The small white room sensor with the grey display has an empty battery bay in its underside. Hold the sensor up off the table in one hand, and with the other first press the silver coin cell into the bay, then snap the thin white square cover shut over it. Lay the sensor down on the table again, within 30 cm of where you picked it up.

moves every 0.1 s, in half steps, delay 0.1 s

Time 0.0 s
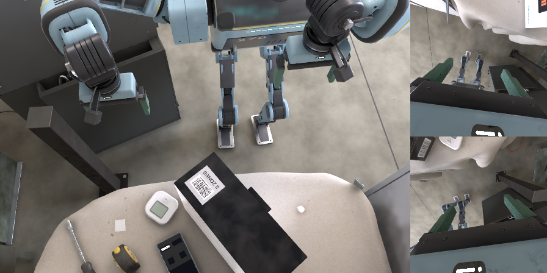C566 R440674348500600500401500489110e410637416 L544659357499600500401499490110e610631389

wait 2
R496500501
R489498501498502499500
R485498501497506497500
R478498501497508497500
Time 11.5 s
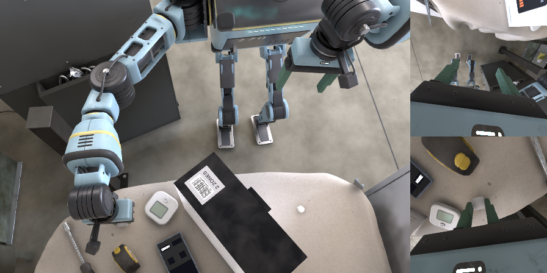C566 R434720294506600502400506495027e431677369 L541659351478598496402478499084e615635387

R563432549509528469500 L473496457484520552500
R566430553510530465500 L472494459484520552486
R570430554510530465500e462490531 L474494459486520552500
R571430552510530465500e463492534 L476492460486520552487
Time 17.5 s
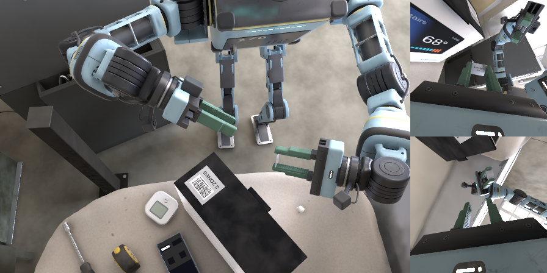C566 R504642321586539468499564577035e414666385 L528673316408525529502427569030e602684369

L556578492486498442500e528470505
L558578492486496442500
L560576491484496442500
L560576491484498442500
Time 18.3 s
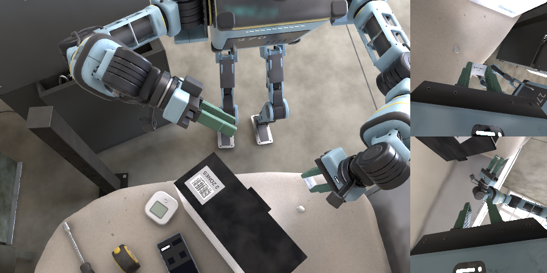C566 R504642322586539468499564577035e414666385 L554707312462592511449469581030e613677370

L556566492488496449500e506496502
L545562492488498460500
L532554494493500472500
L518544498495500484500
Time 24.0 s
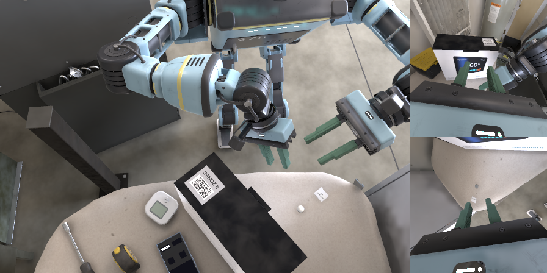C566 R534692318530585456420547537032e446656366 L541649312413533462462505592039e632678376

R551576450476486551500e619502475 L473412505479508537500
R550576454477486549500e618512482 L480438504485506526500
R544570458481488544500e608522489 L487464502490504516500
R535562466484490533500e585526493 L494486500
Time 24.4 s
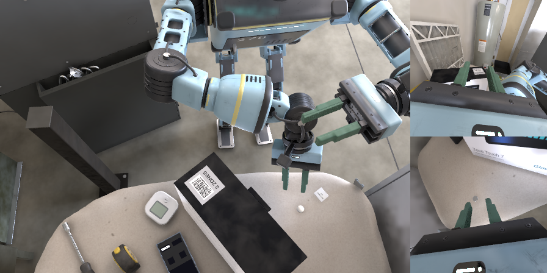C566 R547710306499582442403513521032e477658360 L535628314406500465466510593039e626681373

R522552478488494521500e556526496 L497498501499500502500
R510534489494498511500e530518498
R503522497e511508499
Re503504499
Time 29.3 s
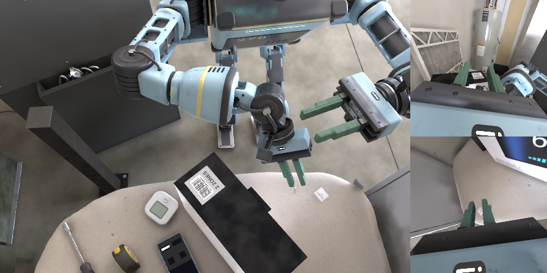C566 R542686309544568442416554500016e445657366 L535628314406498466466511593039e626681373

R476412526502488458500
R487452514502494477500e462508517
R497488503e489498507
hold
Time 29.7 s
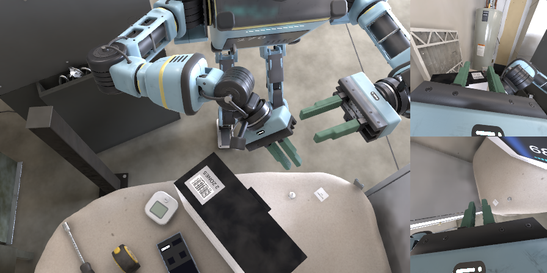C566 R538674313560559445428569496016e436660370 L534628314406498466466511593039e626681373

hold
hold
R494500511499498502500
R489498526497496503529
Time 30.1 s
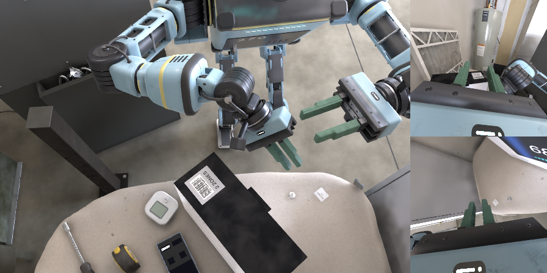C566 R538674313559559446428569496016e435659370 L534628314406498466466511593039e626681373

R478496545494492506500
R467494565492486510540 L500502500
R459494581490484511540e448494539 L500512500504498495500
R455494588489482513540e444494546 L501528498508498488500
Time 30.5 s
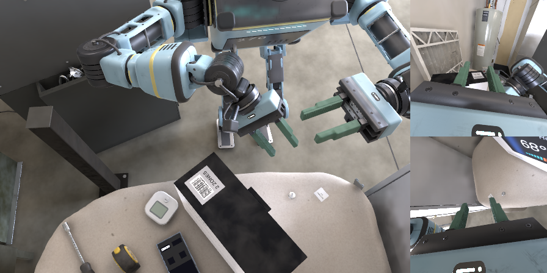C566 R532673324560559447425565487056e429659374 L535628314406499465465510593039e626681373

R448500582488480515540e441506547 L503554497512496477500
R443506567488480515531e441514549 L506580494520492467496
R430518543488482515500 L510600491525490458500
R418526522488482515500 L511612491529490453500
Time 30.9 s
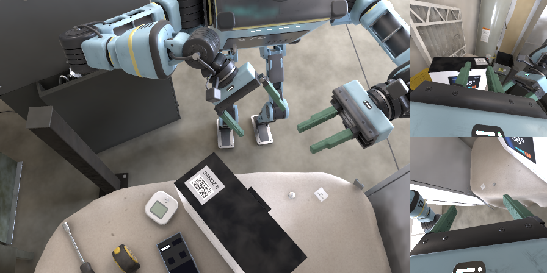C566 R521673340561561450421554471108e417660384 L536642313410521463463506593035e629679374

R410536503489480513500 L511616491530488451500
R406540491489480513500 L513614494530488451497e488474498
R403544488487482514500 L515616494532490452500e479472495
R403544488487482514500 L516614497532490452500
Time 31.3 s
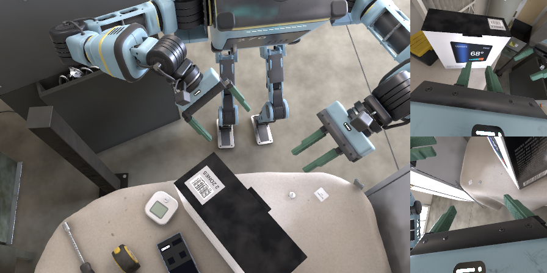C566 R501681341562563453422543455108e403670398 L538667311428560465457501590032e628675374

R403542488488482515500 L515612499530490449500
R403542486488482515500 L518612498530488449500
R410542479488482515500 L518610498530488451500
R417542469488482517500 L517608500530490451500
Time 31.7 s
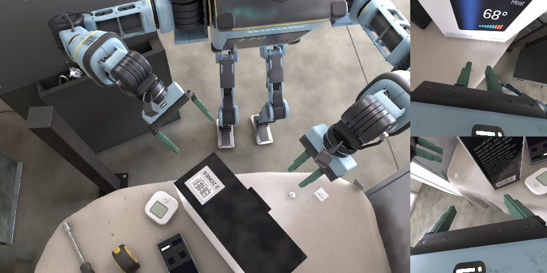C566 R480691338562565456425530441108e395679414 L542692311458588478449498586032e620671372

R432542453486482516500 L517604500529490453500e420498487
R448540436487480514500 L517600500526490456500
R462538419488480515500e514494452 L513584498520492467500
R473538408488482515500e521492440 L509570499514496477500
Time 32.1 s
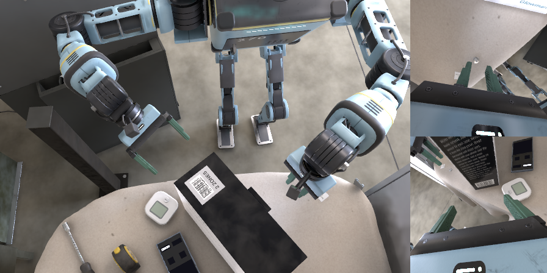C566 R466699327561568458433516428108e395681416 L545715311491600495443499582032e603672370

R478538410487484514500e524496436 L506546500507498486500
R480542417489486513500e525500441 L501528503
R484538435490488509500 L500510500
R490534454493492508500
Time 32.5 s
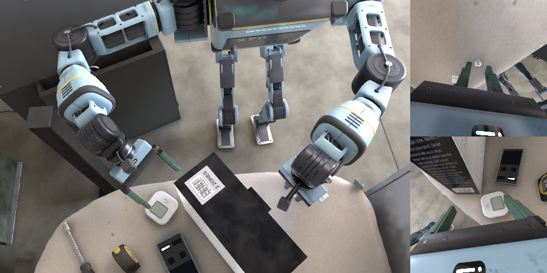C566 R461708308559570461441504419108e400680402 L546724311500600500441500581032e596676369

R496526475496496505500 L500498500
R499518491
hold
R500502500
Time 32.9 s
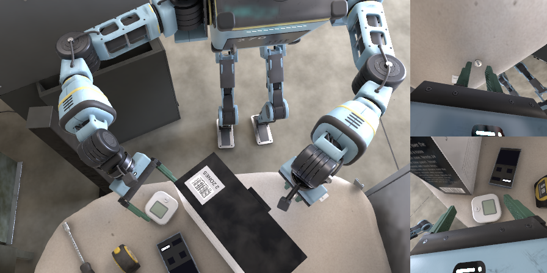C566 R460714304559571461444501417108e402681398 L546724311500600500441500581032e596676369

hold
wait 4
R499510491 L500504500
R497520484 L500506500500500500497
R500528483 L501512498
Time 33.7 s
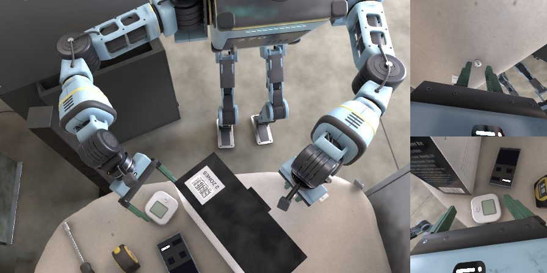C566 R460715303558571461444500417108e403682397 L546724311500600500442500581032e596677369

R500532487 L501514498
R498532493 L501516498
R499530497 L499514497
R500524500 L499512497
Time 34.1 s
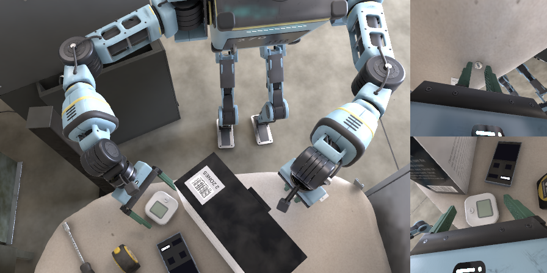C566 R459721300559571461444501417108e404684395 L547727310500600500442500581029e596678369

R500520500 L501508498
L500504500
R500502500 L500502500
hold
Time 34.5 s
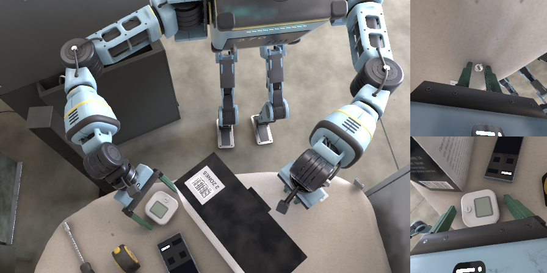C566 R459725300559571461444500417108e404685395 L546729310500600500442500581029e596679369

R500500500500500500460
R500500500500500500460
R500500500500500500460
R500500500500500500460
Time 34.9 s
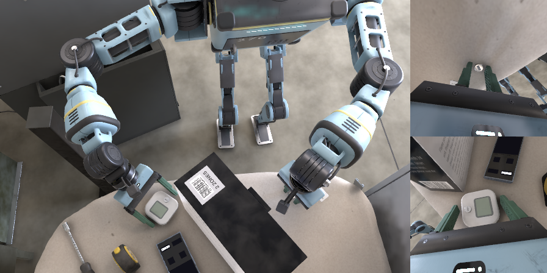C566 R459725300559571461444500417086e404685395 L546729310500600500442500581029e596679369

R500500500500500500490
R500500500500500500490
R500500500500500500490
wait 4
L500502500
L500506500
L500510500
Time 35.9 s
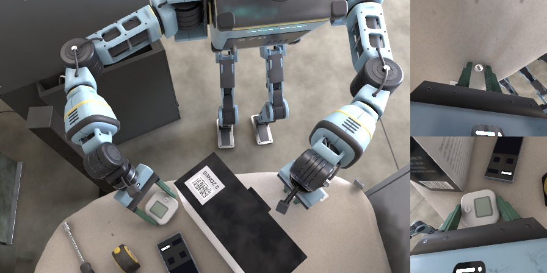C566 R459725300559571461444500417077e404685395 L546729310500600500442500581029e596679369

L500512500
L500514500500498500497
hold
L501514498501500498490
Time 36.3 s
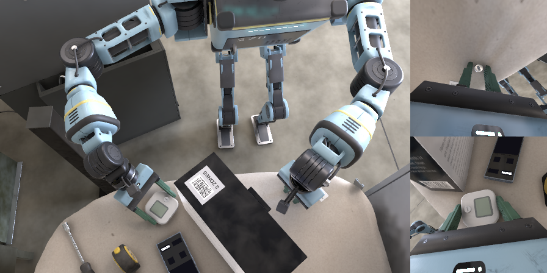C566 R459725300558571461444500417077e404685395 L546729310499600500441500581026e596680369

L501514498501500498490
L501512498500500500495
hold
hold
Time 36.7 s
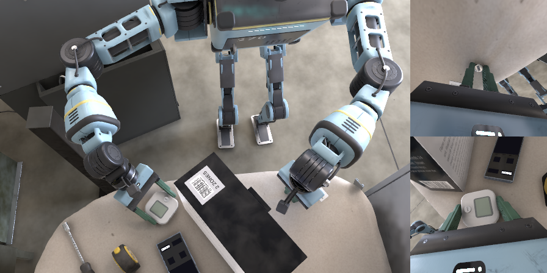C566 R459725300558571461444500417077e404685395 L546729310499600500441500581019e596680369

hold
hold
hold
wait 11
R497490501
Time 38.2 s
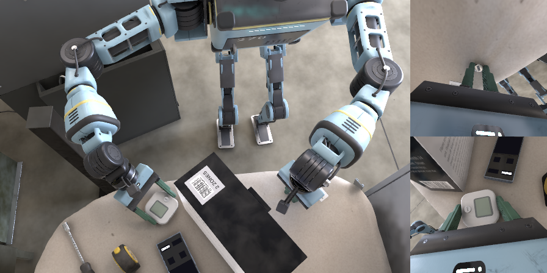C566 R459725300558571461444500417077e404685395 L546729310499600500441500581019e596680369

R495474502
R492454506501502498500
R492442510501504496500e490478516
R495444520506510487500
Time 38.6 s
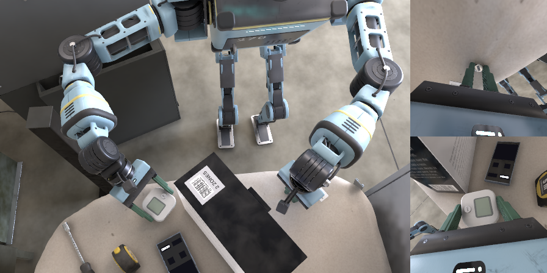C566 R458717302559570460443501418077e403684396 L546729310499600500441500581019e596680369

R501452528510516478500
R509472535515524469500
R516490539519530462500
R520498541521534458500
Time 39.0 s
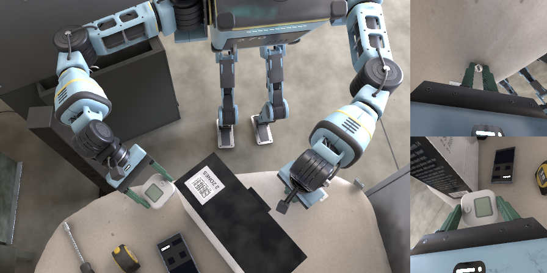C566 R460709310566561456432523431077e398682406 L546729310499600500441500581019e596680369

R519498543519534458500
R518500544519532458500
R517500544519532456500
R517502542521534457500
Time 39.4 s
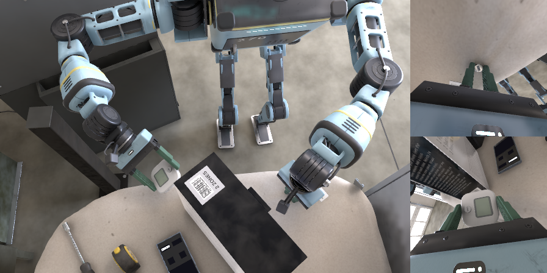C566 R463709318570548447429551452077e395684416 L546729310499600500441500581019e596680369

R517502542521534457500
R517502542519534458500
R517500542519532458500
R522498535519526458500
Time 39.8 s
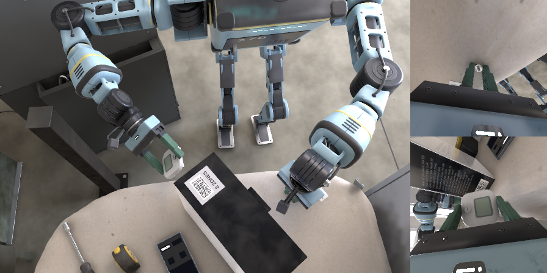C566 R467709327568534435440577479077e392685428 L546729310499600500441500581019e596680369

R526498528516520459500
R541498523515512457500
R559494518513506450500
R569492513510500446500 L503508499
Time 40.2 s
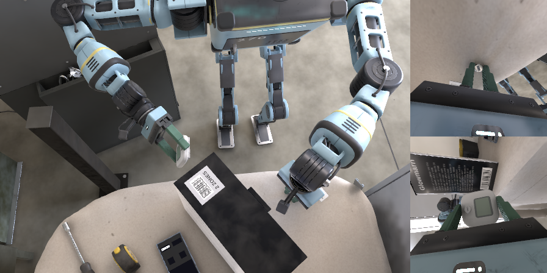C566 R476708334568517429472596497077e392684432 L546729310499600500441500581019e596680369

R575490509507496443500 L503500499
R580488508506494441500 L500478500
R579490510508494441500 L499452502
R575488509507496443500 L497430514500506500500
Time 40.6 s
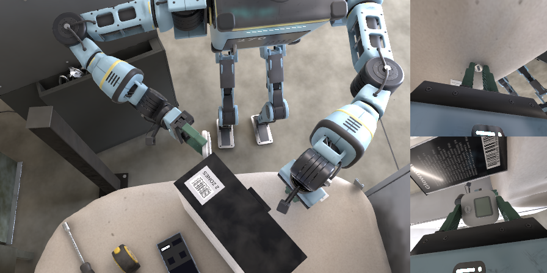C566 R491707335572494431510599501077e393688422 L546726310500600500441500581019e596679369

R573490508505496442500 L497422528501510498500
R571490508506496441500 L496420543501516498500e523456506
R571490508508494441500 L492426559500524500500e534458505
R571490508507494443500 L492428571502528501500e539460509
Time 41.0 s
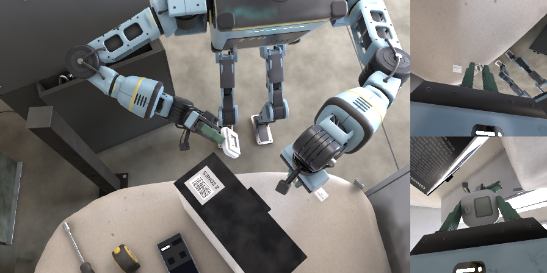C566 R507704337566466433551585507077e401698402 L545709317500600499449501586019e599671370

R569492507505496442500 L490432577502530501500e532452511
R568492506505496442500 L490438577501528498500e528444516
R568492506507496443500 L492446573501528498500e523444519
R568492506507496443500 L492462561502524501500e519456517
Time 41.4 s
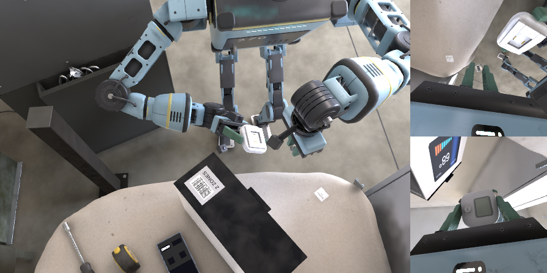C566 R523702339549443434582555513077e419714385 L543695334501600499469501595019e606660373

R568496506506494441500 L493482544502516501500e514464515
R564496505506494445500 L497498527502510501500e510482508
R557498507506496453500 L499508510e506496502
R542498506504498463500 L499510502
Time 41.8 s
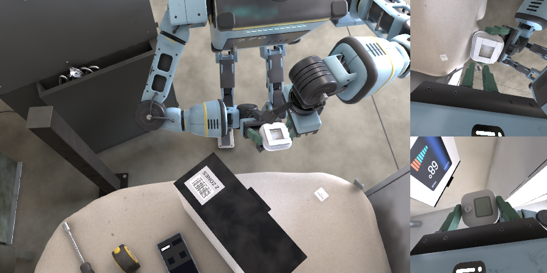C566 R539701340521430432598512518077e450733377 L542692342501600500480500598019e610653376

R528498503502498475500
R515500501502498488500
hold
R500500500
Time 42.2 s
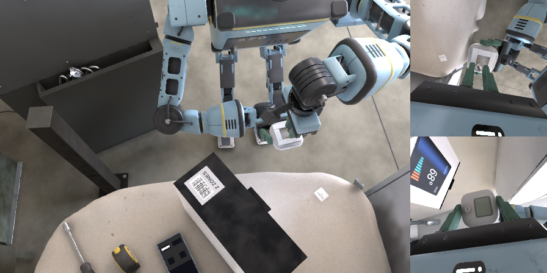C566 R543701341513429431598500520077e458737377 L542692342500600500480500598019e610653376

R500500500500500500500
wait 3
L499506504
L496514505
L495522507500498500500
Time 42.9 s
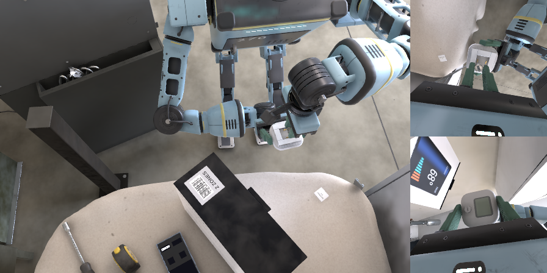C566 R543701341513429431598500520077e458737377 L542693343500600500480500598019e610653375

L495524509
L495520507500498500500
L497516503
L497512501
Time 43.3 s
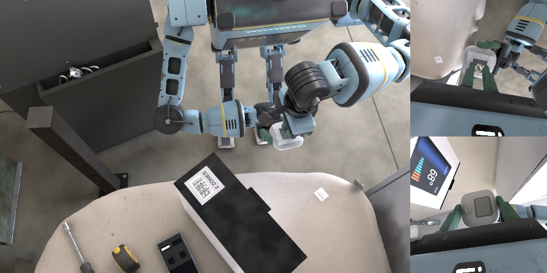C566 R543701341513429431598500520077e458737377 L541698344500600500479500598019e611655375

hold
L500502500
L500502500500500500510
L500502500500500500505
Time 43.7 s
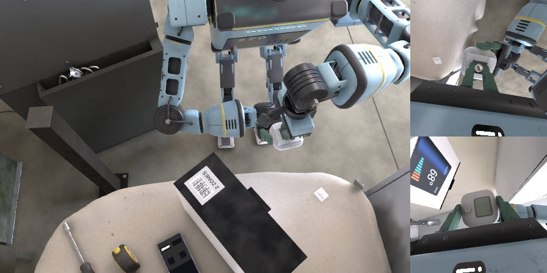C566 R543701341514429431598500520077e458737377 L541699344500600500479500598022e611656374

hold
hold
L500498500
L502494501
L502492501
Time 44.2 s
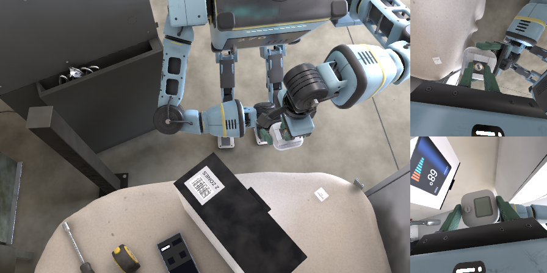C566 R543701341514429431598500520077e458737377 L541699344500600500479500598024e611656374

L502494501
hold
hold
hold
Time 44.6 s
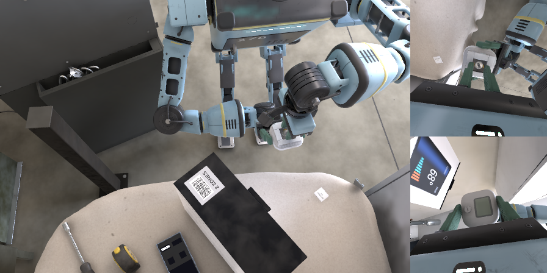C566 R543701341513429431598500520077e458737377 L541698344500600500479500598024e611656375

L500500500500500500476
hold
hold
hold
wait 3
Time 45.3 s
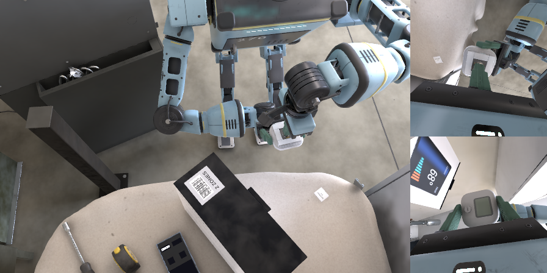C566 R543701341513429431598500520077e458737377 L541698344500600500479500598000e611656375

hold
L500502500
L500508500
L500512500
L500510500
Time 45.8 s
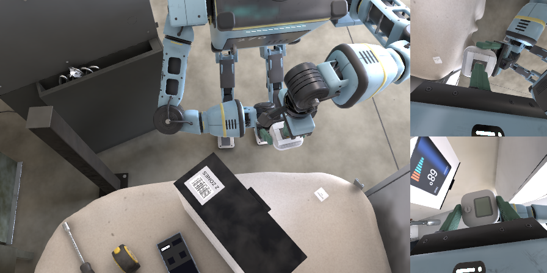C566 R543701341513429431598500520077e458737377 L541699344500600500479500598000e611656374

L500508500
L500508500
L500508500
hold
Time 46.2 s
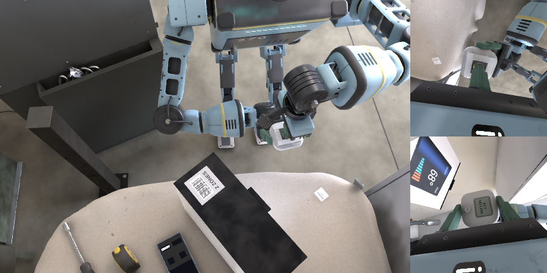C566 R543702341514429431598500520077e458737377 L541700344500600500479500598000e611657374

L500506500
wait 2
L501496498
L504488495500498500510
L515480482500494500508
L527476465500490500521
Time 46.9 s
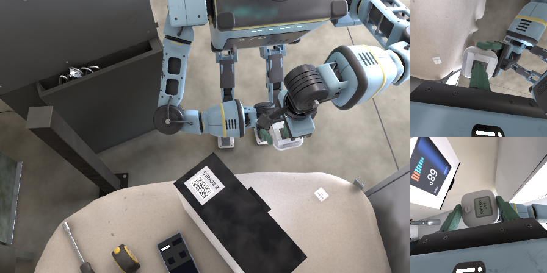C566 R543701341513429431598500520077e458737377 L542699343500600500478500597005e612656374

L540484444500486500500e507492505
L552496429500482500532e508498503
L558510423500478500500
L558522425500478500507
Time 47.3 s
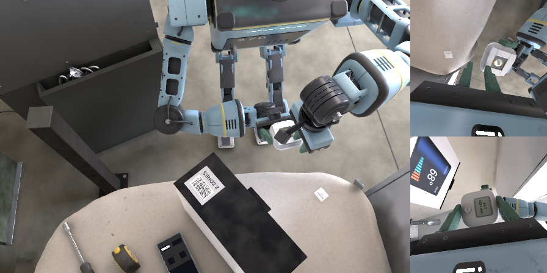C566 R543701341513429431598500520077e458737377 L551696330500600501466500594038e613656375

L551542431498478499500
L544560441498478499500
L538576452500478500500
L531582460498480499500e505538491
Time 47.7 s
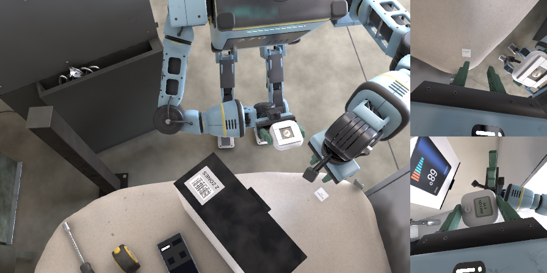C566 R543701341513429431598500520077e458737377 L562707316500600501451500587041e613664372

L521576471498484499500e503532492
L513562481500490500500
L508542490
L503526497498498499500
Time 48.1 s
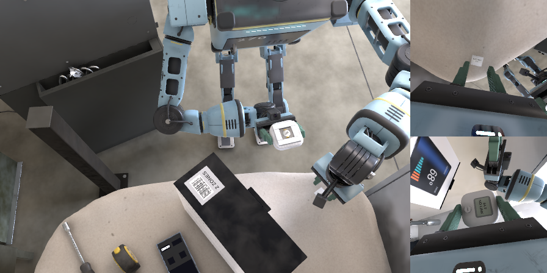C566 R543701341513429431598500520077e458737377 L566722310500600501442499582041e613671371

hold
hold
L498500499
hold
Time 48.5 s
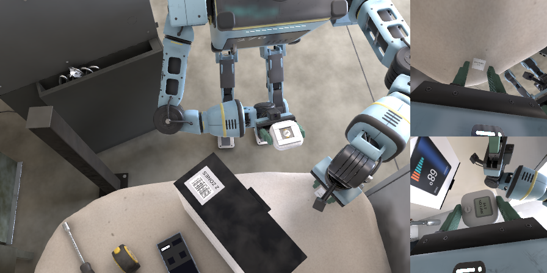C566 R543701341514429431598500520077e458737377 L566724310501600500442500581041e614671371

L500500500
hold
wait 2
L500508500
L502516501499498502500
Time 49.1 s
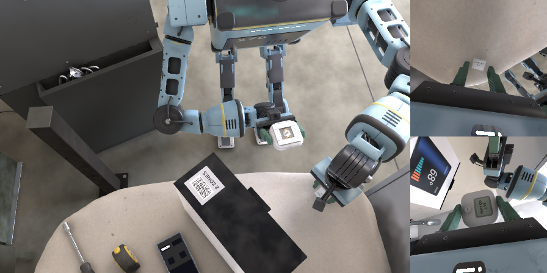C566 R543701341513429431598500520077e458737377 L566725310501600500442500581041e614672371

L502520501
L502518501502498501500
hold
L500504500
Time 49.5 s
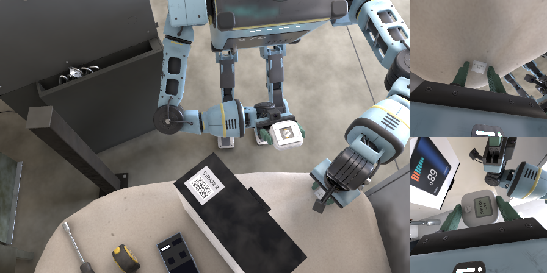C566 R543701341513429431598500520077e458737377 L567728310500600501440499580041e615674371

hold
hold
L500502500
L500508500
L500514500
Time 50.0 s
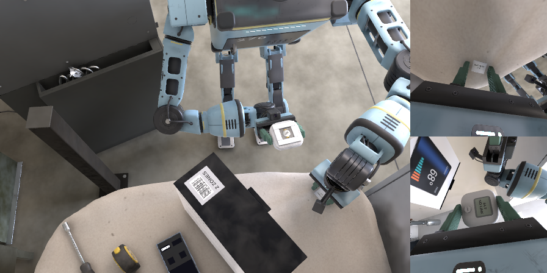C566 R543701341513429431598500520077e458737377 L567729310500600501441499580041e615674371

L500514500
L500516500
L500518500
hold
